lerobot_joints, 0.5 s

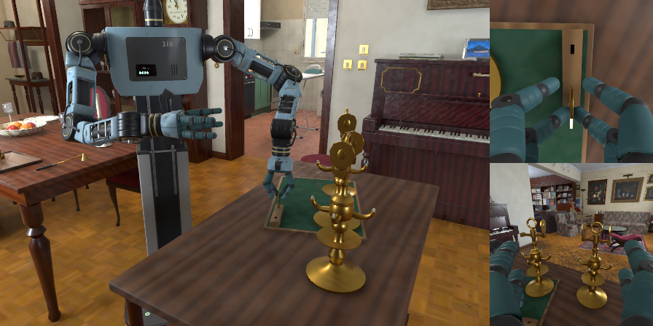R joints 25 8 -34 89 96 -38 21, 530 116 379, 32 95 6, 95 -32 0, 112, tips 19 -66 131, 19 66 131, -19 66 131, -19 -66 131. L joints 5 69 -38 105 59 -59 92, 384 356 89, 12 -7 -99, -47 -89 0, 24, tips 19 20 131, 19 -20 131, -19 -7 129, -19 8 129. Torso joints 823. Base. Camera 1403 -46 570, -91 25 -32, 27 96 0
{"right_j1.pos": 24.7, "right_j2.pos": 8.0, "right_j3.pos": -34.1, "right_j4.pos": 89.4, "right_j5.pos": 95.7, "right_j6.pos": -37.7, "right_j7.pos": 20.7, "right_grip.pos": 100, "right_thumb_x.pos": 18.6, "right_thumb_y.pos": -65.9, "right_thumb_z.pos": 131.1, "right_index_x.pos": 18.6, "right_index_y.pos": 65.8, "right_index_z.pos": 131.2, "right_middle_x.pos": -18.6, "right_middle_y.pos": 65.8, "right_middle_z.pos": 131.2, "right_ring_x.pos": -18.6, "right_ring_y.pos": -65.8, "right_ring_z.pos": 131.2, "left_j1.pos": 5.5, "left_j2.pos": 68.7, "left_j3.pos": -37.7, "left_j4.pos": 105.1, "left_j5.pos": 58.7, "left_j6.pos": -59.5, "left_j7.pos": 92.0, "left_grip.pos": 21, "left_thumb_x.pos": 19.1, "left_thumb_y.pos": 19.7, "left_thumb_z.pos": 131.0, "left_index_x.pos": 18.6, "left_index_y.pos": -20.5, "left_index_z.pos": 131.4, "left_middle_x.pos": -18.6, "left_middle_y.pos": -7.4, "left_middle_z.pos": 128.7, "left_ring_x.pos": -18.6, "left_ring_y.pos": 7.9, "left_ring_z.pos": 128.8, "t1.pos": 822.7, "forward.pos": 0.0, "left.pos": 0.0, "turn_left.pos": 0.0}

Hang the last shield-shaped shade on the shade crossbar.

{"right_j1.pos": 24.7, "right_j2.pos": 8.0, "right_j3.pos": -34.1, "right_j4.pos": 89.4, "right_j5.pos": 95.7, "right_j6.pos": -37.7, "right_j7.pos": 20.7, "right_grip.pos": 100, "right_thumb_x.pos": 18.6, "right_thumb_y.pos": -65.8, "right_thumb_z.pos": 131.2, "right_index_x.pos": 18.6, "right_index_y.pos": 65.7, "right_index_z.pos": 131.2, "right_middle_x.pos": -18.6, "right_middle_y.pos": 65.7, "right_middle_z.pos": 131.2, "right_ring_x.pos": -18.6, "right_ring_y.pos": -65.7, "right_ring_z.pos": 131.2, "left_j1.pos": 5.3, "left_j2.pos": 84.1, "left_j3.pos": -28.9, "left_j4.pos": 116.5, "left_j5.pos": 70.5, "left_j6.pos": -63.9, "left_j7.pos": 109.7, "left_grip.pos": 22, "left_thumb_x.pos": 19.1, "left_thumb_y.pos": 20.1, "left_thumb_z.pos": 131.0, "left_index_x.pos": 18.6, "left_index_y.pos": -20.7, "left_index_z.pos": 131.3, "left_middle_x.pos": -18.6, "left_middle_y.pos": 4.0, "left_middle_z.pos": 122.7, "left_ring_x.pos": -18.6, "left_ring_y.pos": -2.7, "left_ring_z.pos": 123.6, "t1.pos": 822.8, "forward.pos": -0.1, "left.pos": 0.0, "turn_left.pos": 0.0}
